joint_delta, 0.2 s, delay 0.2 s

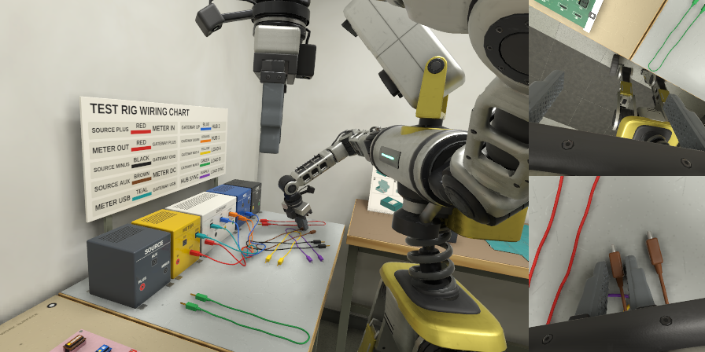R joints 64 89 -101 104 66 -82 158, 224 -538 21, -36 -35 -87, -70 71 0, 20. L joints 139 54 -102 106 -54 109 -125, 344 241 423, 0 0 -100, 0 -100 0, 110. Torso joints 481. Base. Camera 329 635 453, 5 -98 -20, -100 -7 6

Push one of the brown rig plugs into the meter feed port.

R497500498497499506500500
